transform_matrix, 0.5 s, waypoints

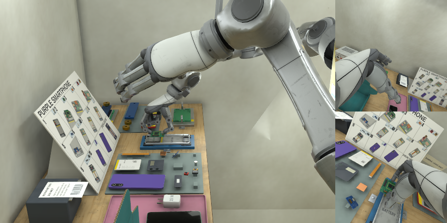R 630 -332 59, 3 13 -99, 100 -5 2, 25, tips 15 21 122, 17 76 124, 7 48 69, -11 46 62. L 612 264 442, 33 -71 -62, -89 -45 5, 104, tips 9 10 133, 25 -112 135, 7 -113 135, -11 -113 131. Base. Camera 580 985 653, 1 -93 -36, -100 1 -4
right matrix: 0.048 0.998 0.031 0.630 0.990 -0.052 0.128 -0.332 0.129 0.025 -0.991 0.059; gripper: 0.025; thumb: 0.015 0.021 0.122; index: 0.017 0.076 0.124; middle: 0.007 0.048 0.069; ring: -0.011 0.046 0.062
left matrix: 0.316 -0.891 0.326 0.612 -0.539 -0.451 -0.711 0.264 0.781 0.049 -0.623 0.442; gripper: 0.104; thumb: 0.009 0.010 0.133; index: 0.025 -0.112 0.135; middle: 0.007 -0.113 0.135; ring: -0.011 -0.113 0.131
base: 0.000 0.000 0.000

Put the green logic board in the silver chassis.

right matrix: 0.050 0.998 0.035 0.648 0.990 -0.054 0.127 -0.376 0.129 0.029 -0.991 0.034; gripper: 0.010; thumb: 0.015 0.026 0.121; index: 0.018 0.071 0.122; ring: -0.011 0.045 0.063
left matrix: 0.318 -0.891 0.325 0.612 -0.540 -0.452 -0.711 0.263 0.780 0.050 -0.624 0.442
